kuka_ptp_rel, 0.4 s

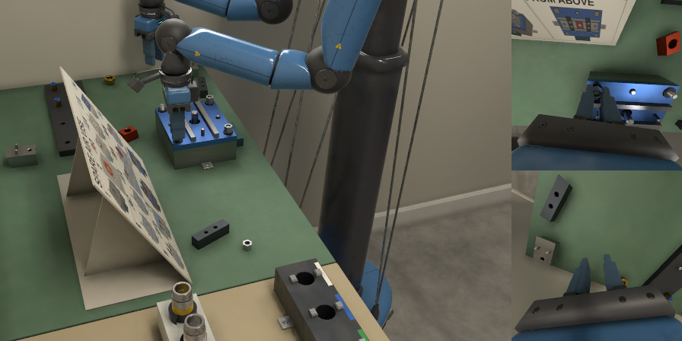R joints 41 -11 114 0 -103 19, 293 -400 952, 0 0 -100, 87 50 0, 27. L joints -39 5 97 0 -102 -156, 381 -26 953, 0 0 -100, -25 -97 0, 16. Torso joints 841. Base. Camera 829 1117 1711, -41 -71 -58, -88 47 4

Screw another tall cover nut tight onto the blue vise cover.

L: GRIP(27.2)
